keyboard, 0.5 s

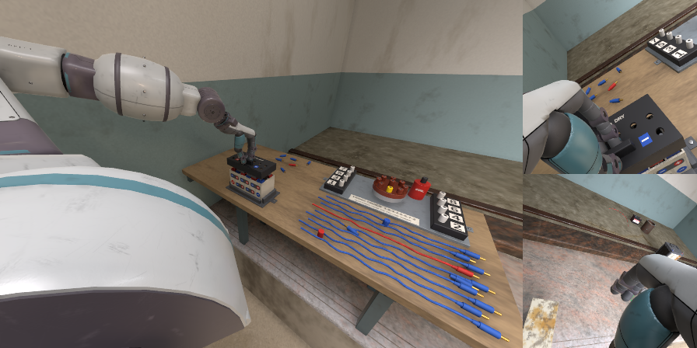R 678 138 -72, 0 100 0, 94 0 33, 119, tips 21 -14 152, 30 130 154, 6 130 155. L -62 319 650, 4 100 0, -63 2 -78, 4, tips 22 -44 153, 33 -69 155, 9 -69 154. Base. Head 70 31. Camera 497, 0 52 86, 100 0 0

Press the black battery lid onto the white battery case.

L> f20 x4
